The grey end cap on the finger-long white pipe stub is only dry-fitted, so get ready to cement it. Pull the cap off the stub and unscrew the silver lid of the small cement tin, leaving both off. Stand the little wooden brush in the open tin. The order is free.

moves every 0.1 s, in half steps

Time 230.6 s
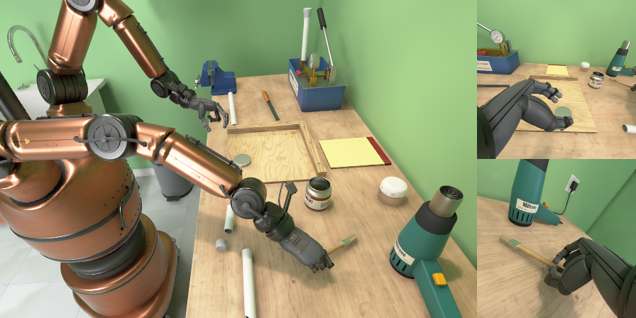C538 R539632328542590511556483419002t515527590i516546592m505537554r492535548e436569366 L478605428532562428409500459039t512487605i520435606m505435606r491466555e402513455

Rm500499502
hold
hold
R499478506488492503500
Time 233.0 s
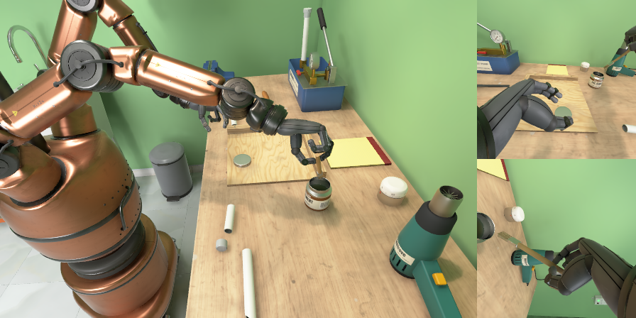C538 R540586356535577446593468515002t514527590i516546592m505536556r492535550e426541387 L478605428532562428409500459039t512487605i520435606m505435606r491466555e402513455

R499492546472480508500
R498494542475482506500
R498496534482484505500
R499498517489492502500
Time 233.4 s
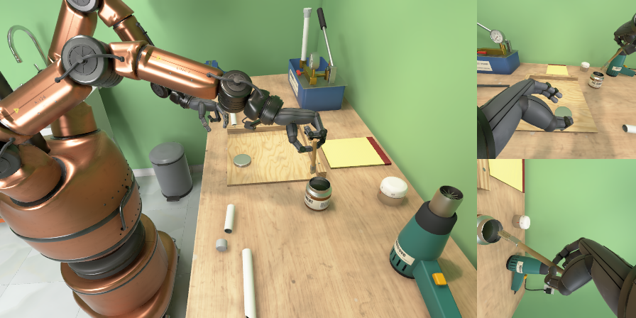C538 R540585365541567438591478536002t514527590i516546592m505536556r492535550e424540391 L478605428532562428409500459039t512487605i520435606m505435606r491466555e402513455

R499498506496498500500
hold
hold
R508512497
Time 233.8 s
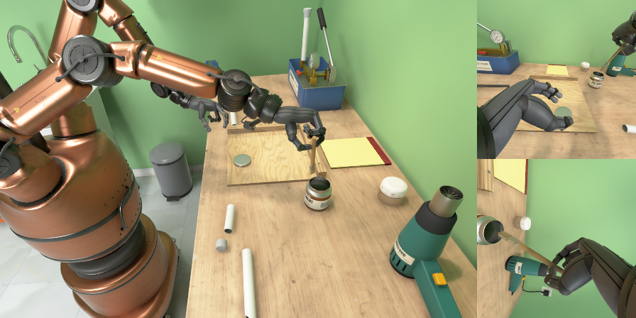C538 R540585366541566437590479537002t514527590i516546592m505536556r492535550e424540392 L478605428532562428409500459039t512487605i520435606m505435606r491466555e402513455

R517526494
R523538495
R521542496
R515544502
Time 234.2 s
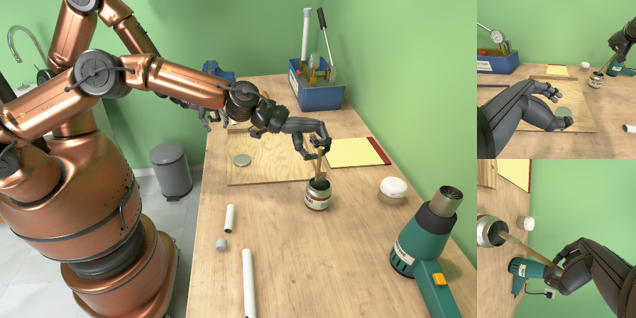C538 R544592365541566437591479537002t514527590i516546592m505536556r492535550e428547390 L478605428532562428409500459039t512487605i520435606m505435606r491466555e402513455

R512546504
R508546505
R504546507
R503544508
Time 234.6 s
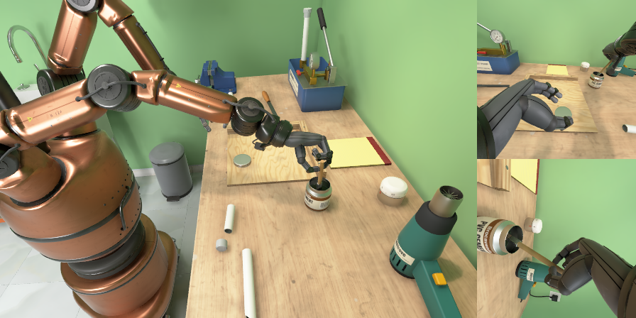C538 R546602366541566437591479537002t514527590i516546592m505536556r492535550e431556391 L478605428532562428409500459039t512487605i520435606m505435606r491466555e402513455

R503542508
R503534505
R502524503
R500512500
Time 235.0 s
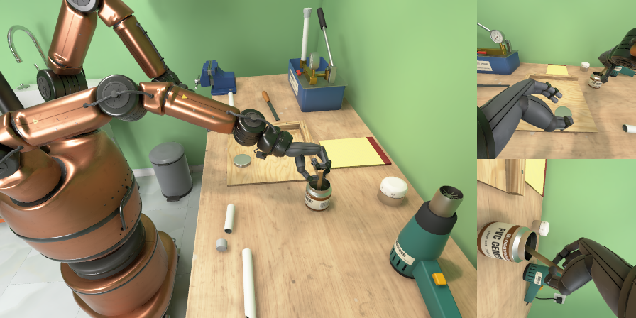C538 R547610368541566437591479537002t514527590i516546592m505536556r492535550e432562392 L478605428532562428409500459039t512487605i520435606m505435606r491466555e402513455

hold
hold
hold
Rt501501500i500499500
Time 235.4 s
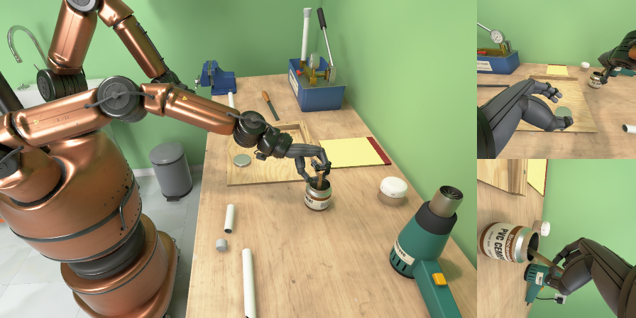C538 R547610368541566437591479537002t514527590i516546592m505536556r492535550e432562393 L478605428532562428409500459039t512487605i520435606m505435606r491466555e402513455

Rt501500500i500499500
Rt500498500i500502500
Rt500495500i500504499
Rt499490500i499514499m500500502r500500501
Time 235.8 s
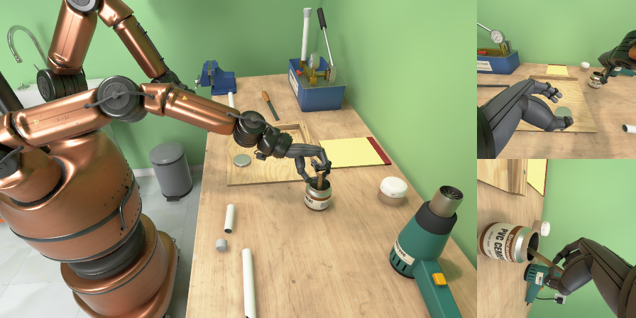C538 R547610368541566437591479537005t515525590i516548592m505536556r492535550e432562393 L478605428532562428409500459039t512487605i520435606m505435606r491466555e402513455

Rt498482503i497523499m500500504r500499503
Rt498487501i497519500m500500504r500499504
Rm500500504r500499504
hold
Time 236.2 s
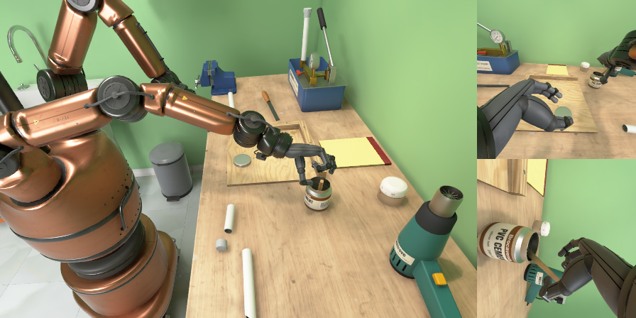C538 R547610368541566437591479537031t513509592i513569592m505536561r492534554e432562393 L478605428532562428409500459039t512487605i520435606m505435606r491466555e402513455

hold
hold
R500500500
hold
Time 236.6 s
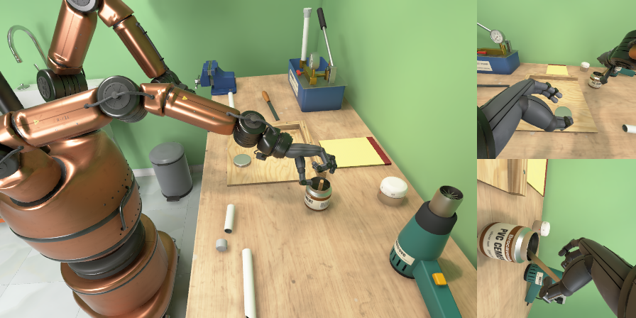C538 R547610368541566437590479537032t513509591i513570592m505536562r492534555e432562392 L478605428532562428409500459039t512487605i520435606m505435606r491466555e402513455

hold
R496494505
R490484514
R483472525
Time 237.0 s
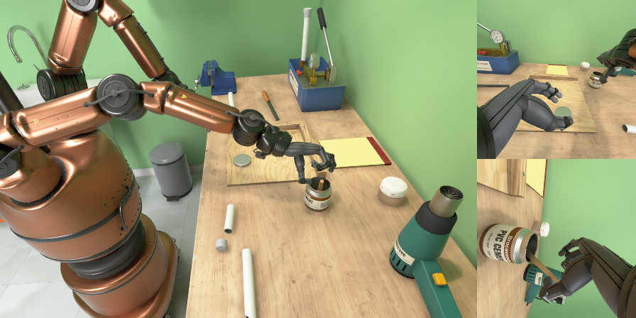C538 R546609369541566437590479537032t513509591i513570592m505536562r492534555e431561394 L478605428532562428409500459039t512487605i520435606m505435606r491466555e402513455

R475464535
R469462544
R466466550
R465472553
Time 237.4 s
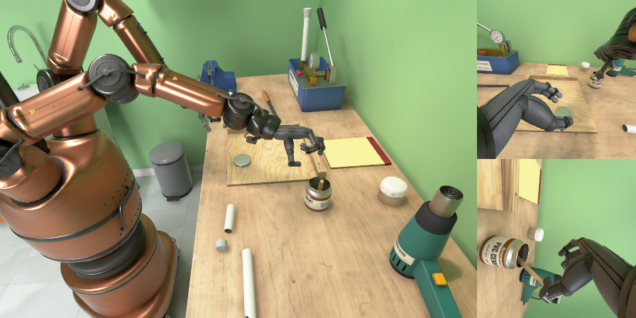C538 R540602378541566437590479537032t513509591i513570592m505536562r492534555e425553403 L478605428532562428409500459039t512487605i520435606m505435606r491466555e402513455

R469478548
R473482539
R477486531
R485490521
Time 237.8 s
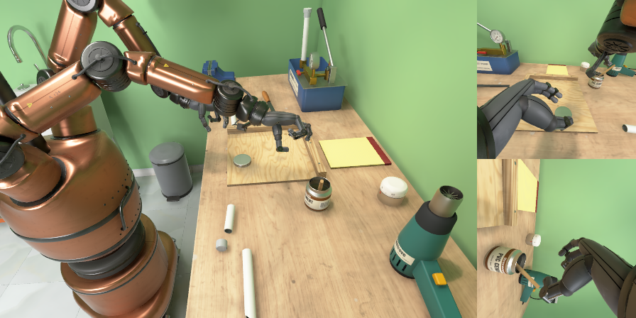C538 R535598386541566437590479537032t513509591i513570592m505536562r492534555e419549411 L478605428532562428409500459039t512487605i520435606m505435606r491466555e402513455

hold
hold
hold
hold
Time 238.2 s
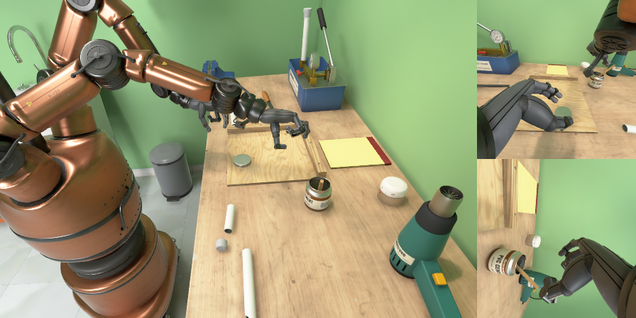C538 R533597388541566437591479537032t513509591i513570592m505536562r492534555e419548412 L478605428532562428409500459039t512487605i520435606m505435606r491466555e402513455

hold
hold
hold
hold
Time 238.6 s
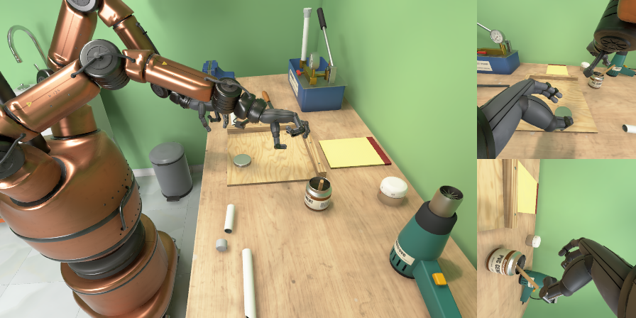C538 R533597388541566437591479537032t513509591i513570592m505536562r492534555e419548412 L478605428532562428409500459039t512487605i520435606m505435606r491466555e402513455

hold
hold
hold
hold
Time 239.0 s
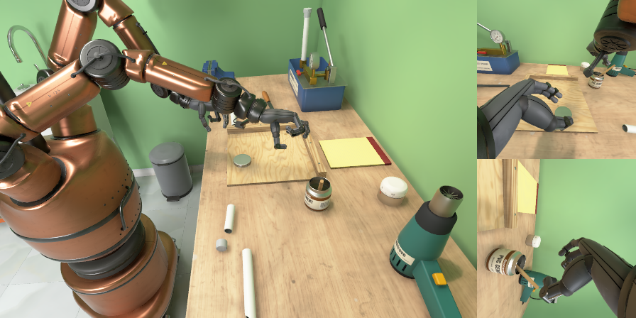C538 R533597388541566437591479537032t513509591i513570592m505536562r492534555e419548412 L478605428532562428409500459039t512487605i520435606m505435606r491466555e402513455

hold
hold
hold
hold
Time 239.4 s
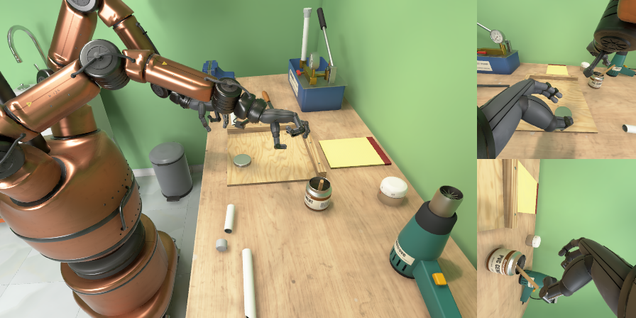C538 R533597388541566437591479537032t513509591i513570592m505536562r492534555e419548412 L478605428532562428409500459039t512487605i520435606m505435606r491466555e402513455

done
